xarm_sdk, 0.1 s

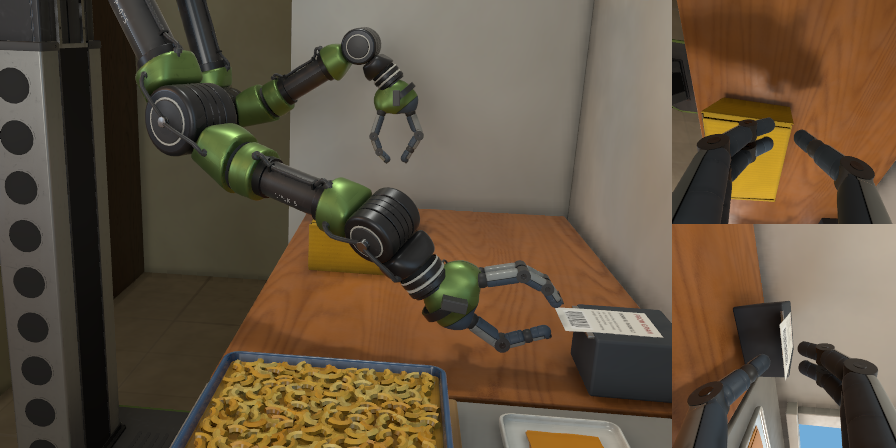R 767 -469 79, 99 -2 -15, 15 0 99, 30, tips 0 -24 145, 12 23 147, -12 23 146. L 560 140 171, 5 -10 -99, 100 5 4, 21, tips 0 20 146, 12 -18 147, -12 -18 147. Base. Camera 581 -1332 419, -9 96 -26, 99 10 3
right.set_servo_cartesian([767.3, -469.1, 79.3, 98.6, 0.3, 89.1])
right.set_gripper_position(201)
right.move_thumb(0.0, -23.8, 145.5)
right.move_index(11.5, 23.3, 146.8)
right.move_middle(-11.5, 22.9, 146.4)
left.set_servo_cartesian([560.2, 139.9, 170.7, 177.4, 6.0, 92.7])
left.set_gripper_position(141)
left.move_thumb(0.0, 19.6, 145.8)
left.move_index(11.5, -18.4, 146.9)
left.move_middle(-11.5, -18.4, 146.5)
base.move(0.0, 0.0, 0.0)

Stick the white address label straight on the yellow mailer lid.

right.set_servo_cartesian([780.0, -469.1, 78.5, 98.3, 0.4, 89.2])
right.set_gripper_position(204)
right.move_thumb(0.0, -24.1, 145.6)
right.move_index(11.5, 23.2, 146.8)
right.move_middle(-11.5, 22.9, 146.6)
left.set_servo_cartesian([560.1, 140.0, 170.8, 177.4, 6.1, 92.7])
left.set_gripper_position(140)
left.move_thumb(0.0, 19.5, 145.8)
left.move_index(11.5, -17.7, 146.1)
left.move_middle(-11.5, -17.7, 146.1)
